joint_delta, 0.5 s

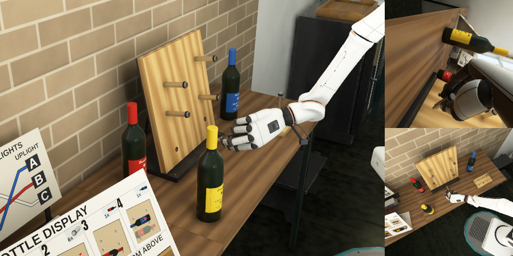R joints 20 21 134 -18 -58 -46, 675 -142 113, 77 -50 -39, 54 84 0, 6, tips 22 52 176, 34 76 178, 9 82 178, -15 61 80, -31 59 73. Torso joints 489. Base. Camera 930 1244 897, -8 -88 -47, -100 8 2

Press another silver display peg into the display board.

R426620387568463351494t501519493i498492497m499490495r500501500l501500500
